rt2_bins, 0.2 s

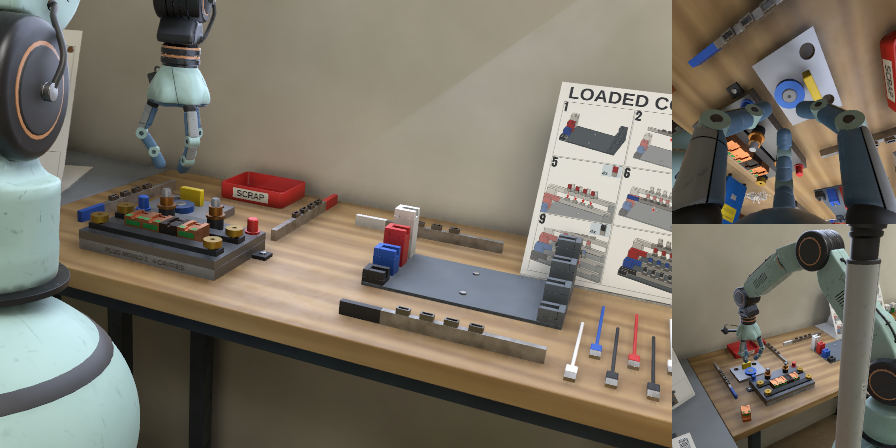R 495 147 95, -5 1 -100, 49 -87 -3, 31, tips 0 -24 147, 20 12 146, -20 12 147. Base. Camera -483 -500 381, 89 34 -31, 37 -92 7

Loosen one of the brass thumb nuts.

0 98 131 128 125 124 48 199 128 128 128 128 128 128 128 128 128 128 128 128
